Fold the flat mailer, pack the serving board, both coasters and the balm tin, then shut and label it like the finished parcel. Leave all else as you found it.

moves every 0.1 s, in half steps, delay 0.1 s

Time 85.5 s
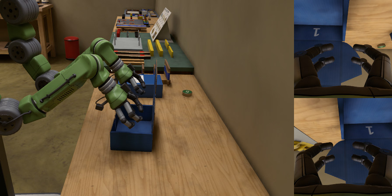C525 R498617458567575499502500600043t518470631i518530630m482530630r482470631e392608438 L499617514567575499502500600043t518530631i518471631m482471631r482530631e395614527

hold
hold
Lt500503503i500497503m500497503r500503503
Lt500512510i500486511m500485511r500514511
R498498499 Lt500526516i500469516m500469516r500530516
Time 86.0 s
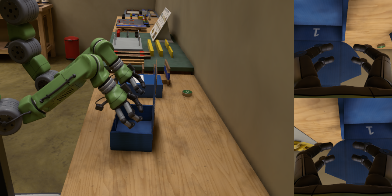C525 R498618458567575499502500600043t518470631i518530630m482530630r482470631e392608438 L499617515567575499502500600047t518532632i518469632m482469632r482531632e395614527

Lt500536513i500462513m500462513r500538513
Lt500529506i500473506m500474506r500526506
Lt500518500i500484500m500484500r500517500
Lt500508498i500494499r500506499
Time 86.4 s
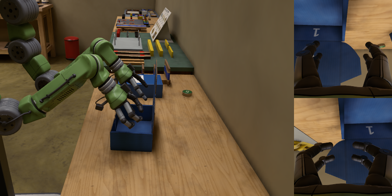C525 R498617457567575499502500600043t518470631i518530630m482530630r482470631e392608438 L499617515567575499502500600122t518568648i518431647m482431647r482569647e395614527

Lt500504499
hold
Rt500498503i500503503m500503503r500497503
Rt500489510i500513511m500513511r500487511
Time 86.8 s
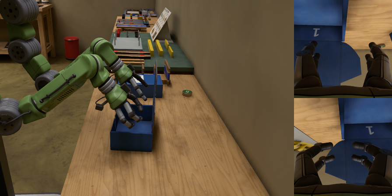C525 R498617457567575499502500600043t518470631i518530630m482530630r482470631e392608438 L499617515567575499502500600126t518574646i518426646m482426646r482574647e395614527

Rt500474516i500529516m500529516r500471516
Rt501465513i500536513m500536513r500464513
Rt501468506i500531506m500531506r500469506
Rt500480501i500518501m500518501
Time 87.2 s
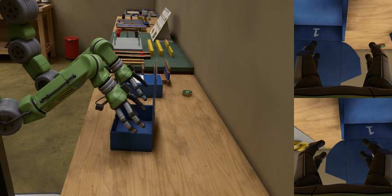C525 R498617457567575499502500600106t518440647i518562647m482562647r482438647e392608438 L499618515567575499502500600126t518574647i518426646m482426646r482574647e395614527

Rt500491499
Rm500502500r500498500
hold
R493496480500504500500 L500496516506508501500
